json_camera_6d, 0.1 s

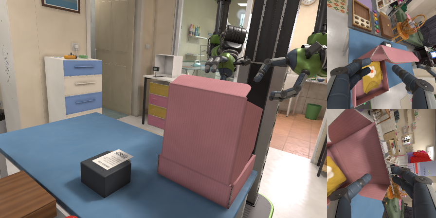R 164 -101 686, -57 52 -64, -28 -85 -45, 46, tips 0 -32 145, 12 31 147, -12 31 147. L 284 -63 570, -83 55 7, -47 -76 44, 46, tips 0 32 145, 12 -31 146, -12 -31 146. Base. Camera 1188, 8 -96 -28
{"right": {"position": [0.164, -0.101, 0.686], "rotation": [0.776, 0.076, -0.626, -0.279, -0.849, -0.449], "gripper": 0.046, "thumb": [0.000, -0.032, 0.145], "index": [0.012, 0.031, 0.147], "middle": [-0.012, 0.031, 0.147]}, "left": {"position": [0.284, -0.063, 0.570], "rotation": [-0.301, -0.334, -0.893, -0.469, -0.764, 0.443], "gripper": 0.046, "thumb": [0.000, 0.032, 0.145], "index": [0.012, -0.031, 0.146], "middle": [-0.012, -0.031, 0.146]}, "base": [0.000, 0.000, 0.000]}

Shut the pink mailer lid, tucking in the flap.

{"right": {"position": [0.158, -0.109, 0.696], "rotation": [0.730, -0.064, -0.681, -0.443, -0.803, -0.399], "gripper": 0.046, "thumb": [0.000, -0.032, 0.146], "index": [0.012, 0.031, 0.147], "middle": [-0.012, 0.031, 0.147]}, "left": {"position": [0.285, -0.063, 0.570], "rotation": [-0.301, -0.334, -0.893, -0.470, -0.763, 0.443], "gripper": 0.046, "thumb": [0.000, 0.032, 0.145], "index": [0.012, -0.031, 0.146], "middle": [-0.012, -0.032, 0.146]}, "base": [0.000, 0.000, 0.000]}
